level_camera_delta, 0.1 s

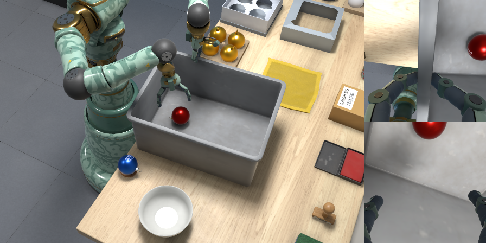R -33 965 772, 14 96 -22, 98 -10 18, 78, tips 0 -45 96, 0 44 97. L 38 957 938, 0 100 0, -38 0 -92, 6, tips 0 9 95, 0 -9 96. Camera 2036, -1 81 59, 100 1 0

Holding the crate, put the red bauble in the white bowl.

R509538525514510507501t500500500i500500500 L500498500500500500494t500472478i500537457
